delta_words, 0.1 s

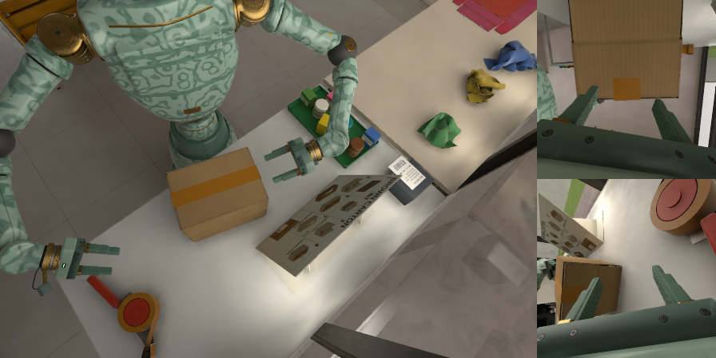R -404 861 106, 84 54 0, -45 71 -55, 75. L 50 821 385, -91 24 -33, 27 -25 -93, 81. Base. Camera 1765, 4 92 39, 100 -5 0

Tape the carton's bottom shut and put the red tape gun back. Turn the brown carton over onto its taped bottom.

R right 15 up 7 away 21 tipaway 15 ccw 2 tipright 3 L left 3 down 17 tipaway 9 ccw 4 tipleft 5 B500500500
